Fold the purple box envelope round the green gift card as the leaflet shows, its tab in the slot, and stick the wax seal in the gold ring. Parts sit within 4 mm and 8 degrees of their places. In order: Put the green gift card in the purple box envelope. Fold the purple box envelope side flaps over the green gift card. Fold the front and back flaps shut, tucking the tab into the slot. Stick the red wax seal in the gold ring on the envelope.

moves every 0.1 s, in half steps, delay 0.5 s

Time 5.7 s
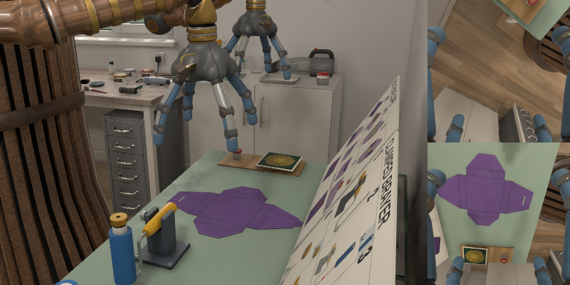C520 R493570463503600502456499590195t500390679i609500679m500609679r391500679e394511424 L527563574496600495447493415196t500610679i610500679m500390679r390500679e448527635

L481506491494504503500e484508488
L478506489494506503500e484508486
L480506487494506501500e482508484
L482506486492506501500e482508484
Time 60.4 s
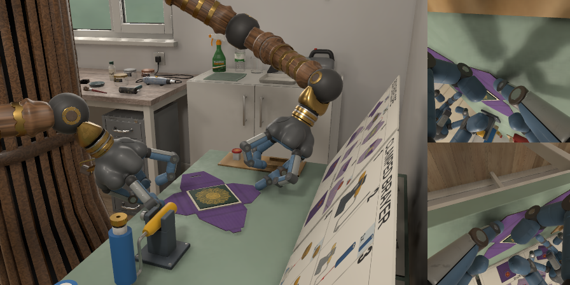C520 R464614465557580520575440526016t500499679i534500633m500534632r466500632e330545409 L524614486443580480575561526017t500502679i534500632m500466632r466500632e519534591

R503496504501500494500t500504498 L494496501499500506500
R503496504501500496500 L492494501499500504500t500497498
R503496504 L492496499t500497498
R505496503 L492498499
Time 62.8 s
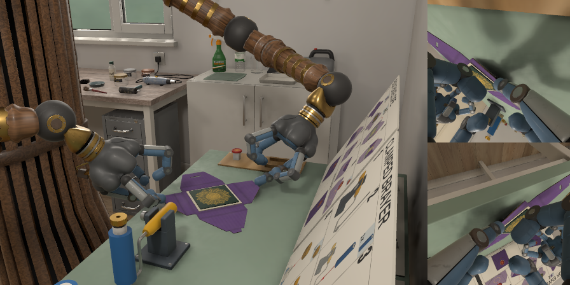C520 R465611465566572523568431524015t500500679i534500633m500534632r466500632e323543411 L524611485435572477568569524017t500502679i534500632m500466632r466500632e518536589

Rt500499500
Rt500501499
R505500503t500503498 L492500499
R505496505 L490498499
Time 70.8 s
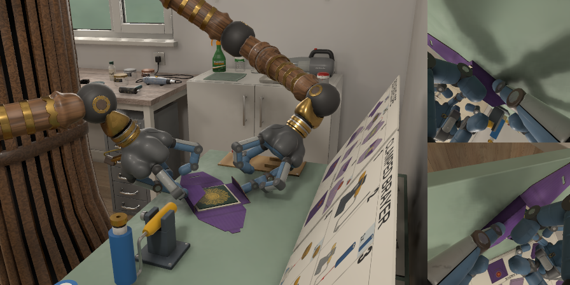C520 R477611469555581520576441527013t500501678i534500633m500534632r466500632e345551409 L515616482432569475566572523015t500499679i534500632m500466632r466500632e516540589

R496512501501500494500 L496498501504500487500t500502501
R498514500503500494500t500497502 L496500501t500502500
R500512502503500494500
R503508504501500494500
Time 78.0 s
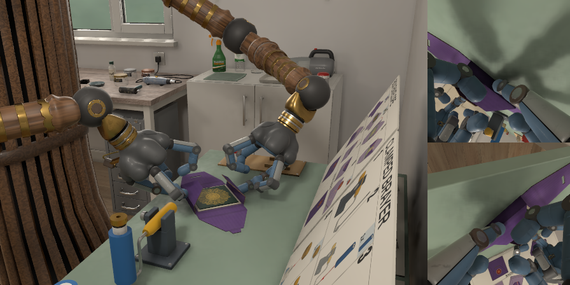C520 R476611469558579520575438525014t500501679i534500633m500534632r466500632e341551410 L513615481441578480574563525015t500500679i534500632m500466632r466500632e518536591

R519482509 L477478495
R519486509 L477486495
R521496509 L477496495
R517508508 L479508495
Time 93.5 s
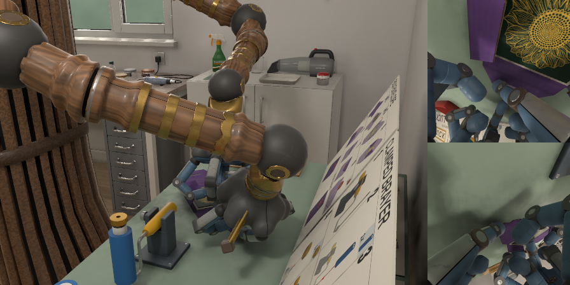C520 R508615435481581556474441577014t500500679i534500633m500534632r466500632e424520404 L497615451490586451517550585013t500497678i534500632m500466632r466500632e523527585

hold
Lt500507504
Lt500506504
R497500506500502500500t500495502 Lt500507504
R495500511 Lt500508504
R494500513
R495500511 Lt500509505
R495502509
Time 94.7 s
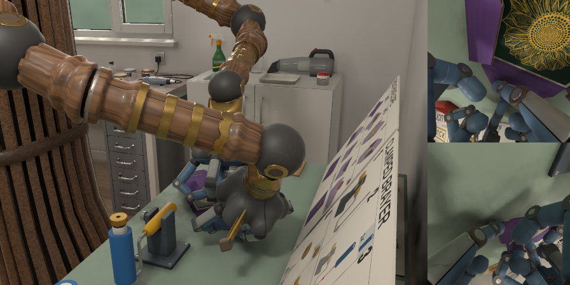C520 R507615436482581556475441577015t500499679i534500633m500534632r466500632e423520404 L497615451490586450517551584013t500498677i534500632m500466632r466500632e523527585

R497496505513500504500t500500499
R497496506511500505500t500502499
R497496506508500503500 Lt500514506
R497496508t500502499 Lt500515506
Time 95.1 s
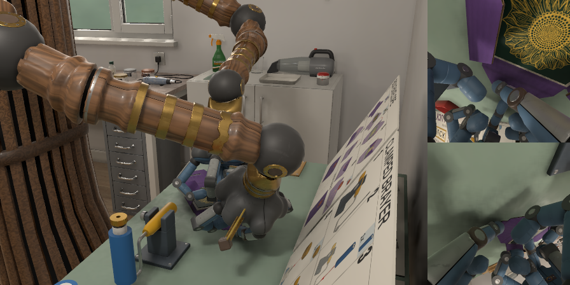C520 R507615436481579558476438575017t500498680i534500633m500534632r466500632e424521405 L497615451490586450517551584013t500498678i534500632m500466632r466500632e523527585

R495494511t500505497 Lt500512505
Rt500507496 Lt500512505
R493496511t500506497 Lt500509504
R494498513t500505498 L500506502t500511506
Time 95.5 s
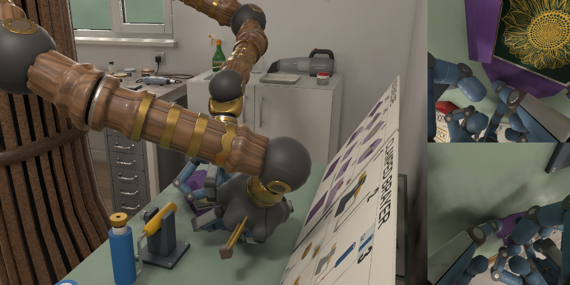C520 R507614437479573565478431569020t500494682i534500633m500534632r466500632e426523408 L497615451489586451518550584013t500498678i534500632m500466632r466500632e523527585

R495498509t500505498 Lt500514507
R495498507500504500500
R495498509498508500500 Lt500509505
R495500509496512499500e484496486 Lt500509505
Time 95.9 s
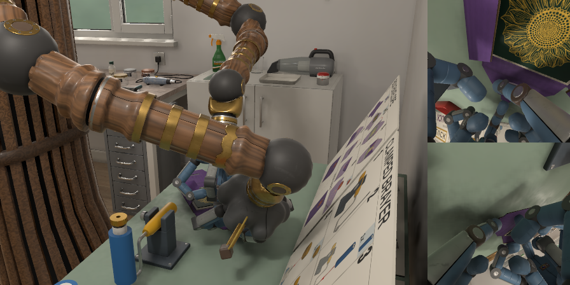C520 R507613437479572566478431569017t500497680i534500633m500534632r466500632e426523408 L497615451489586451518550584015t500500678i534500632m500466632r466500632e523527585

R493500511492512497500e477494481
R493502511492510497500t500499500
R495504511494506499500
R497504508t500498501 Lt500509505
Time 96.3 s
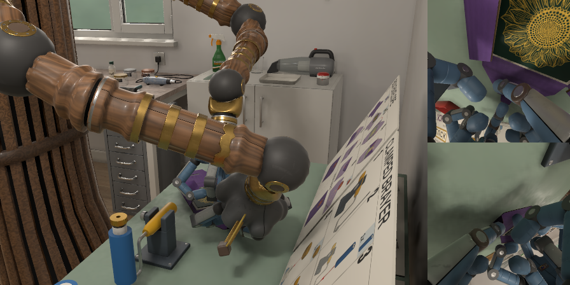C520 R506613439480572566479431569012t500502678i534500633m500534632r466500632e423524406 L497615451489586451518551584016t500501678i534500632m500466632r466500632e523527585

R499504506t500497502
R499500504 Lt500510505
R500492500t500497501 Lt500511506
R500484498t500498501 L500500502
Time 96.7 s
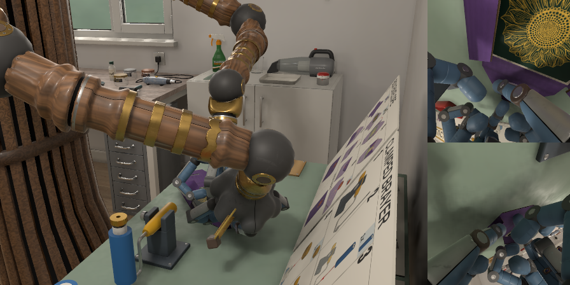C520 R505614441486576563484435574011t500503677i534500633m500534632r466500632e417523402 L497615451489586451518551584015t500500678i534500632m500466632r466500632e523527585

R501482496 L498492502
R503488492496496499500 L497486508t500513506
R505494489492490497500t500501500 L495480519
R505502489490486497500 L489470540500492500500t500508503
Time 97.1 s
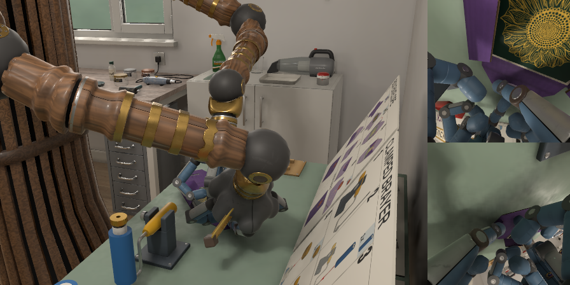C520 R505614442486577563484436575014t500501678i534500633m500534632r466500632e417523402 L497615451489586451518551584014t500499678i534500632m500466632r466500632e523527585

R504508487492486497500 L484462559500484500500t500499499
R503510492496492499500 L482464577500480500500t500491496
R501510494 L480470588502476500500t500489495
R500508500498500500500 L478478590504470499500t500491496
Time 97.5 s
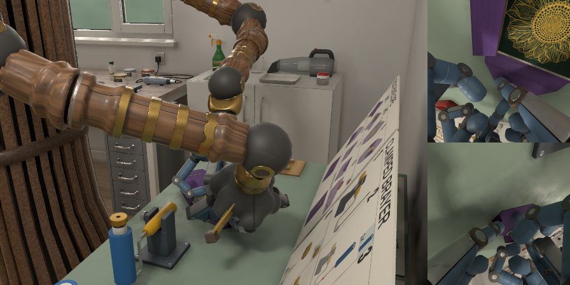C520 R506612440485578561482437576015t500499679i534500633m500534632r466500632e418521401 L497613452490587451518550585023t500508683i534500632m500466632r466500632e524525587

R498506500 L478484590508468499500e482520563
L477494594510470501500e482516559
Rt500499500 L477500598510472501500e479516566
L475506600504474501500
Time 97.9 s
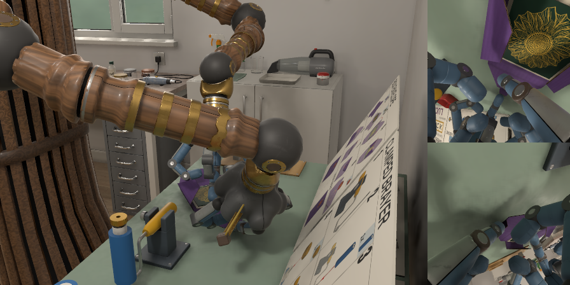C520 R507614437482581556475441577014t500500679i534500633m500534632r466500632e422520403 L494605466496586450507550586022t500507682i534500632m500466632r466500632e522528603

L473512601500478500500
Rt500499500 L471522597496484499500
L472532591494490497500
L476542578490494497500
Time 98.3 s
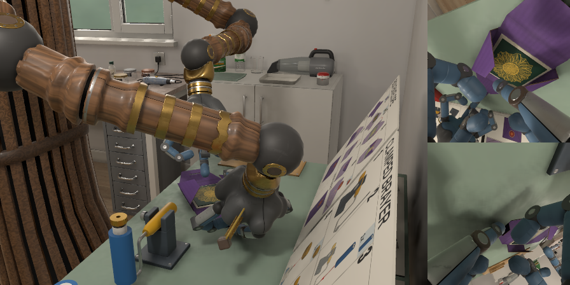C520 R507615437482581556475441577013t500501679i534500633m500534632r466500632e422521404 L490603486507589454487546588015t500500679i534500632m500466632r466500632e517533618

L480546561487498496500e445500586
L485540540487500496500e454500563
L491526521487500496500e465502541
Re511494505 L495512509e482502519
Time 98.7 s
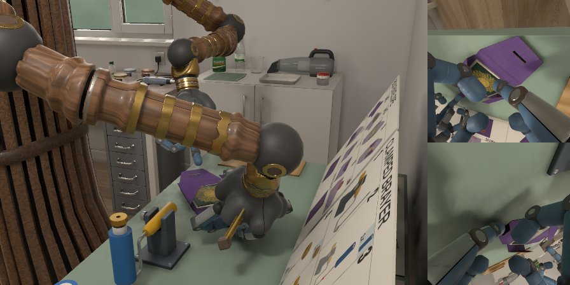C520 R507615437482581556475441577014t500500679i534500633m500534632r466500632e422521404 L484606507514588454474548584015t500500679i534500632m500466632r466500632e505538641

hold
hold
Lt500502501
R497498505 L498500498
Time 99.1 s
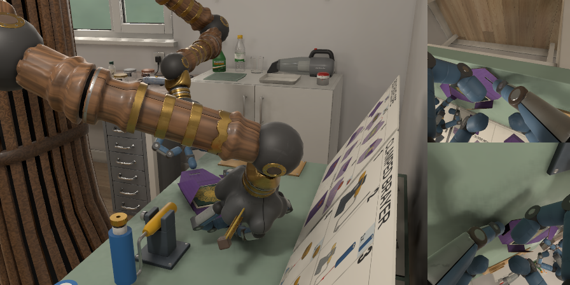C520 R507615437482581556475441577015t500500678i534500633m500534632r466500632e422521404 L481615518518582446475557578015t500500679i534500632m500466632r466500632e494538656

R496500515500498500500 L497500492t500503501
R495500523 L498500486500498500500
R495500521500498500500 L500500486t500503501
R494500513t500500501 L501500490
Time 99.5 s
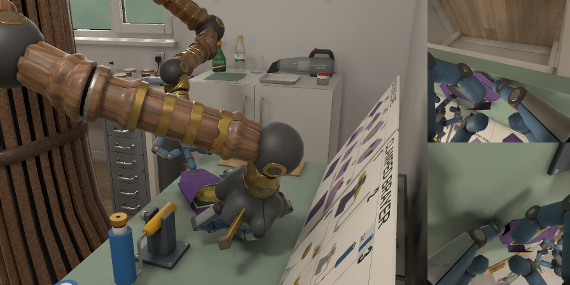C520 R507615437482581556475441577014t500500678i534500633m500534632r466500632e423520404 L481616519518581444475559577014t500498678i534500632m500466632r466500632e493538657

R495496507502500500500 L501496494498500498500
R497494505504500501500 L501494496496500499500
R496494503506500503500t500499501 L500492498494500499500
R498492502508500503500t500502499 L500490500492500497500t500500501
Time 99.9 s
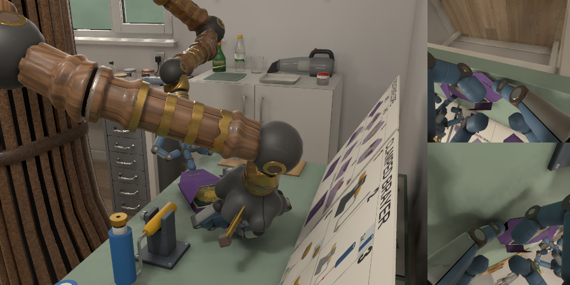C520 R507615440481581555475441577014t500500678i534500633m500534632r466500632e422520404 L481616517519581444474559577014t500499678i534500632m500466632r466500632e493540655

R498490502508500501500t500503498 L498490500491500495500t500500501
R498490502508500503500t500504497 L498490500492500497500t500498499
R496492503508500503500 L498492500492500497500t500499499
R497494505506500501500t500501499 L500492498494500497500
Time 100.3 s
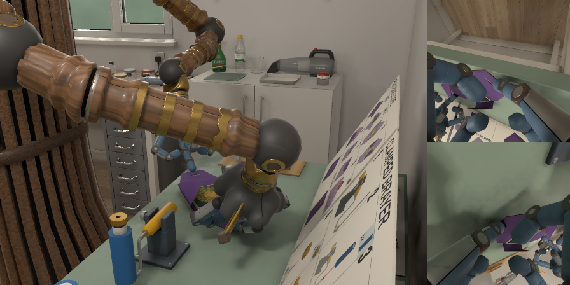C520 R506614441481580557475440576016t500499680i534500633m500534632r466500632e423521404 L481615516519580443474560576018t500503680i534500632m500466632r466500632e492540656

R497494506 L500492498t500495497
R497492506t500502499 L499490496t500493496
R497492506 L499490494t500493496
R497492508t500503498 L501490494t500493497
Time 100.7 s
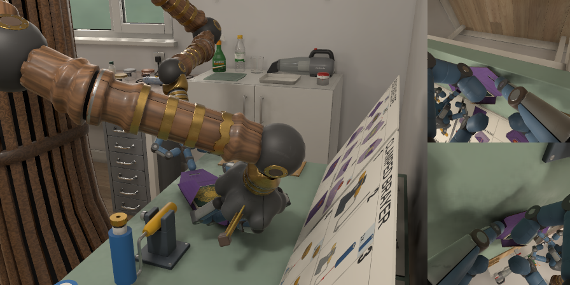C520 R507613441479576562476435572015t500499679i534500633m500534632r466500632e424521406 L481612516521576438476565572020t500505681i534500632m500466632r466500632e489541660

R495490511t500504498 L501490492t500494497
R495488511 L501488492t500494497
R496488513t500505498 L503486490498500500500t500494497
R494488515e504494497 L502484488
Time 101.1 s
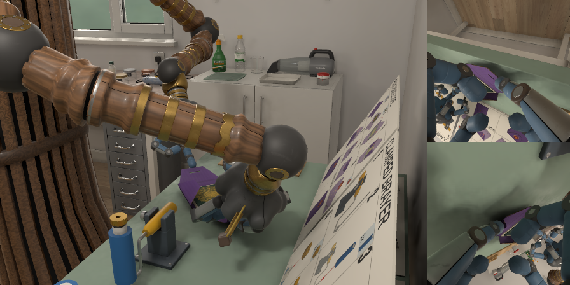C520 R506611441479575563476434571016t500498680i534500633m500534632r466500632e423521405 L481611516521575437476566571018t500503680i534500632m500466632r466500632e489540660

R494486517t500504498 L504484485
R492484517 L504482483t500498498
R491482521t500501499 L505478479t500502500
R491480521t500499500 L505478477t500500499
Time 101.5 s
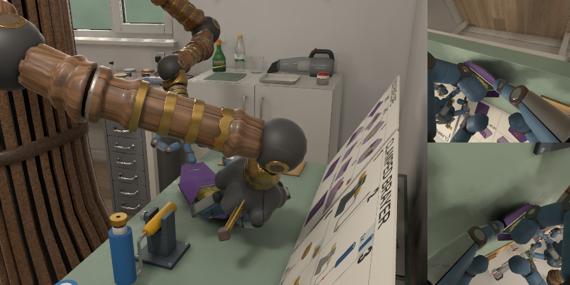C520 R506609441479575563476434571015t500499679i534500633m500534632r466500632e422520404 L481608515521575437476566571014t500499678i534500632m500466632r466500632e490540660

R491480525500500500500t500498501 L507476475502500500500t500504502
R490480528496500499500t500496502 L508476471504500501500t500505503
R488480532494500499500t500496502 L510478466506500501500
R487482534494500499500t500496502e495486491 L511482462506500501500t500505503
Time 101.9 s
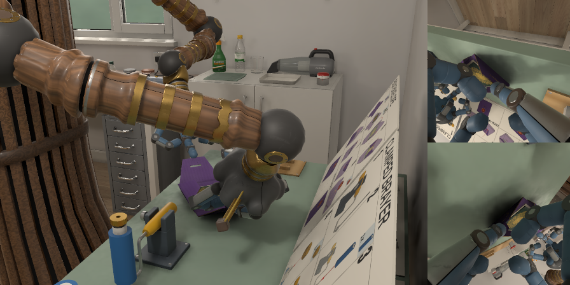C520 R505605444479575563476434571011t500504677i534500633m500534632r466500632e421518402 L482604512521574437476567570009t500494675i534500632m500466632r466500632e492540657

R485486538494500497500t500496502e490486489 L512486458506500503500t500502502
R485490536495500497500e493492493 L511492460506500503500t500502502
R493500519496500499500 L503510479t500503502
R498512500t500499501 L498526500502500500500
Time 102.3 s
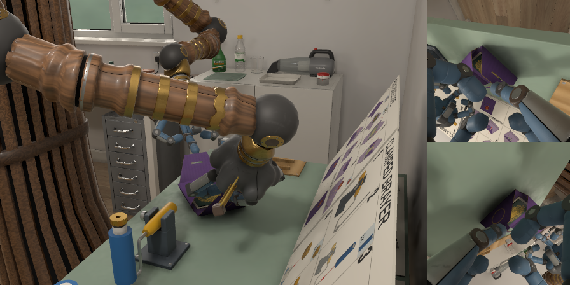C520 R504601449479576561476436573012t500503677i534500633m500534632r466500632e418517399 L484599506520576438476565572012t500497676i534500632m500466632r466500632e498540649

R498522500502500500500 L499534506500500498500t500503501
R497530506 L500534498498500498500
R494530513502500500500 L502530488t500500499
R492526517 L504526483t500499500
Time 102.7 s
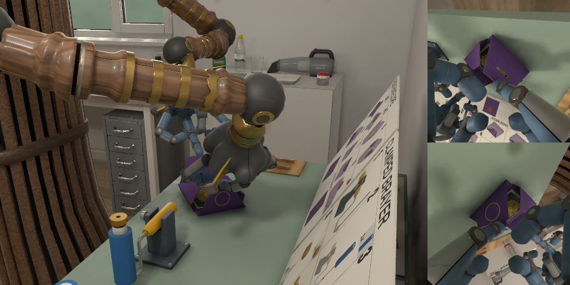C520 R501599457481580557475439575015t500499679i534500633m500534632r466500632e416514397 L487597498519579442474561575014t500499679i534500632m500465632r466500632e503542638

R492518517500500500500t500501500 L504518483
R492512517 L504512485
R494510515 L502512488
R494512513t500498501 L503512490t500501500
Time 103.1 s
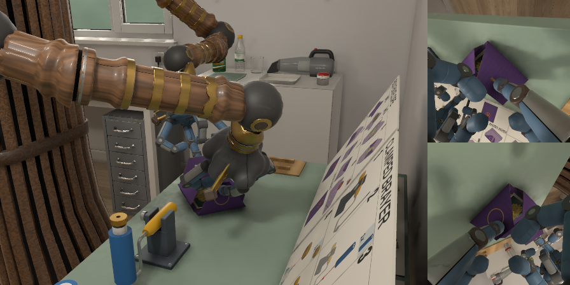C520 R501604457481579558475439575016t500499679i534500633m500534632r466500632e416518399 L487605498519579442475561575017t500502680i534500632m500466632r466500632e501544638

R496516513t500499500e509506507 L501510492t500502501
R495516511 L501508494t500501500
R497504505t500499500 L500500500
R498490498t500500499 L497490505t500501500
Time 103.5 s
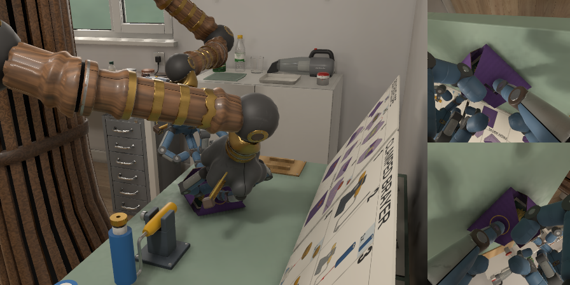C520 R500608461480579558475439575014t500500679i534500633m500534632r466500632e416521400 L488609494519579442475561575016t500500679i534500632m500466632r466500632e501546635

R501478490 L495484511
R504472483 L494480515
R507472477t500501500 L491478519
R508478473t500500501 L487480526t500499500e503482520
